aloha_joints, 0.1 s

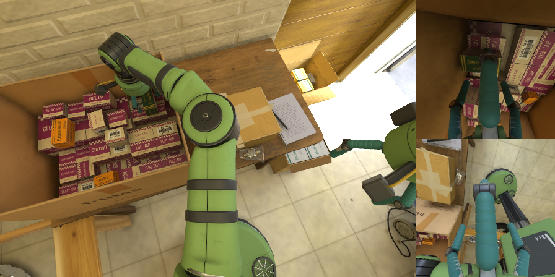R joints 119 4 -85 79 -62 101 -101, 409 56 422, 0 0 -100, 0 -100 0, 102. L joints 97 18 102 63 81 76 84, 445 616 193, 8 7 -99, -27 -96 -9, 77. Torso joints 754. Camera 212 285 785, 32 13 -94, 44 -90 3
[1.693, 0.315, 1.782, 1.093, 1.412, 1.318, 1.470, 0.75, 2.082, 0.068, -1.486, 1.375, -1.085, 1.771, -1.762, 1.00, 0.754]

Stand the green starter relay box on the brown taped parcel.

[1.636, 0.354, 1.815, 1.018, 1.434, 1.289, 1.502, 0.75, 2.082, 0.066, -1.486, 1.373, -1.085, 1.771, -1.763, 1.00, 0.754]
